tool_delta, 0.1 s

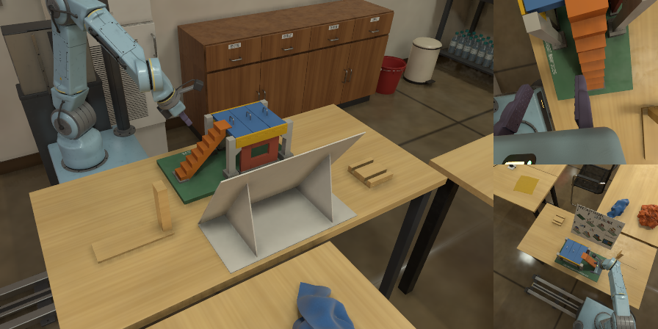R -165 615 1031, 44 86 25, 50 0 -87, 61. Base. Camera 809, 1 60 80, 100 -2 0

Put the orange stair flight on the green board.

done
